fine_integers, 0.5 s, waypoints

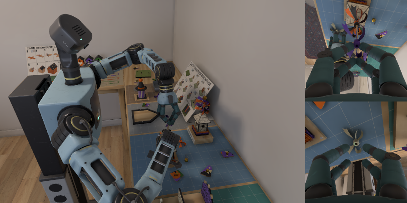R 332 -153 912, -28 12 -95, -41 -91 1, 24, tips 19 -20 130, 19 20 131, -19 20 131, -19 -20 131. L 425 -48 1113, 4 -29 -96, 99 13 0, 8, tips 19 13 130, 19 -11 130, -19 -6 131, -19 5 131. Base. Camera 249 -726 1636, 13 85 -52, 99 -16 -1
33191,-15253,91155,-29814,6371,4655,2396,1850,-2003,13039,1857,2013,13089,-1857,2013,13065,-1857,-1995,13051,42542,-4799,111294,19141,21812,-2847,767,1854,1314,13013,1857,-1073,13025,-1857,-581,13064,-1857,550,13077,0,0,0

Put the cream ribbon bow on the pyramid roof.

31110,-14347,87525,-29611,6532,4767,1585,1850,-1703,13040,1857,1513,13089,-1857,1613,13065,-1857,-1595,13051,42674,-4937,106444,18988,21884,-2813,0,1854,760,12805,1857,-106,12616,-1857,553,12515,-1857,-589,12521,8,1,-3
